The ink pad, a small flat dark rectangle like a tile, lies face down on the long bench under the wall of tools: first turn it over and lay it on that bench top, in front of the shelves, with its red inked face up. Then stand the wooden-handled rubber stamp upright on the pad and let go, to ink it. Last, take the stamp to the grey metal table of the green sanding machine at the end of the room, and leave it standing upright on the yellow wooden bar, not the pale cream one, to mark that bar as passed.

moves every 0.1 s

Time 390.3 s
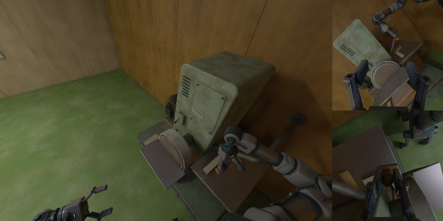C541 R578667330503598483402499478024e635624286 L443653287594500535525571434080e362635197 E480541

R537492526500519499500
R536492530500519499500
R535493532500519499500
R534492533501519499500
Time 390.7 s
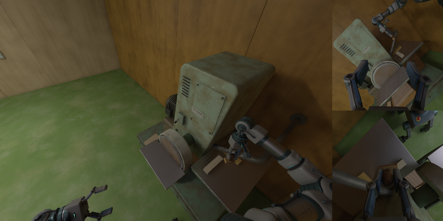C541 R593664343498598481400499507024e635624285 L443653287594500535525571434080e362635197 E480541

R534492533501519498500
R535492532501519498500
R535492532501519499500
R534492532501519499500
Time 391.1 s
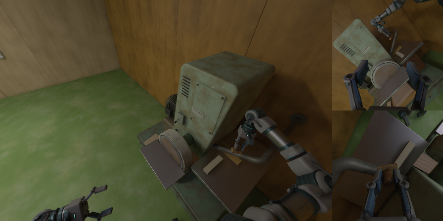C541 R608662357493598483406499535024e633621290 L443653287594500535525571434080e362635197 E480541

R534493533501519499500
R532495531501519499500
R529499528501519498500
R525506524501519498500e490491518 Le500502501
